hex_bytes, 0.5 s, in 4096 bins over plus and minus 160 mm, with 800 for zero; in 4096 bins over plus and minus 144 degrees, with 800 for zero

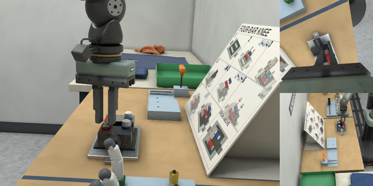R -64 213 606, 1 100 0, -95 1 30, 18. Camera 282, 1 25 97, 100 -4 0

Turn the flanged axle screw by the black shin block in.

7FB7FE8057FC7FE475D72
